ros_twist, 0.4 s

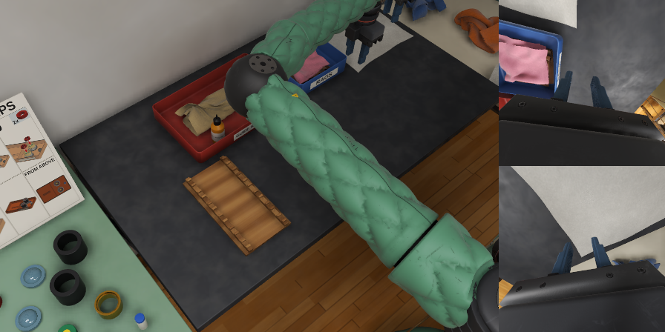R 853 -463 100, 0 -1 -100, 96 -29 1, 36. L 767 -215 134, 0 0 -100, -100 0 0, 36. Base. Camera 106 683 1091, 46 -37 -81, -62 -78 0

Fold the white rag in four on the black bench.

right_twist: {linear: {x: -0.038, y: -0.128, z: -0.044}, angular: {x: 0.04, y: 0.01, z: 0.48}}
right_gripper: {position: 0.036}
left_twist: {linear: {x: 0.081, y: -0.143, z: -0.062}, angular: {x: 0.00, y: 0.00, z: 0.00}}
left_gripper: {position: 0.036}
cmd_vel: {linear: {x: 0.000, y: 0.000}, angular: {z: 0.000}}
